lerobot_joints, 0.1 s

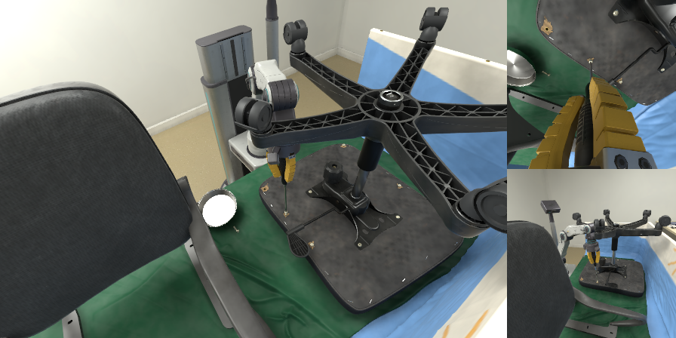R joints 25 24 54 94 -165, 471 -191 998, 12 -6 -99, 64 77 4, 16. Torso joints 262. Camera 837 -494 1549, -59 33 -74, 56 82 -9
{"j1.pos": 25.0, "j2.pos": 24.2, "j3.pos": 54.2, "j4.pos": 93.8, "j5.pos": -165.0, "grip.pos": 16, "t1.pos": 262.5}

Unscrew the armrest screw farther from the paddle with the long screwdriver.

{"j1.pos": 25.0, "j2.pos": 24.8, "j3.pos": 51.9, "j4.pos": 95.7, "j5.pos": -158.5, "grip.pos": 4, "t1.pos": 262.3}
